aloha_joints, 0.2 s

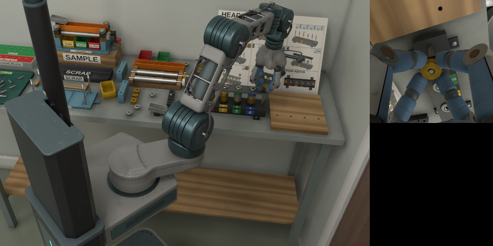R joints 22 -30 26 80 1 75 -153, 641 -1 121, 0 0 -100, -95 32 0, 23, tips 0 -21 157, 21 0 157, 0 21 157, -21 0 157. Torso joints 544. Base. Camera -379 -703 963, 51 56 -65, 76 -65 3
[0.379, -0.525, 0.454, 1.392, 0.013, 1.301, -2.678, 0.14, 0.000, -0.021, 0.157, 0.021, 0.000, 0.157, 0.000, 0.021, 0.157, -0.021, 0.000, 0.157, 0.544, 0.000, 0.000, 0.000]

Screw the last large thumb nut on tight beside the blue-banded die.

[0.380, -0.525, 0.453, 1.392, 0.013, 1.301, -2.678, 0.05, 0.000, -0.010, 0.151, 0.001, 0.000, 0.147, 0.000, 0.003, 0.147, -0.001, 0.000, 0.148, 0.544, 0.000, 0.000, 0.000]
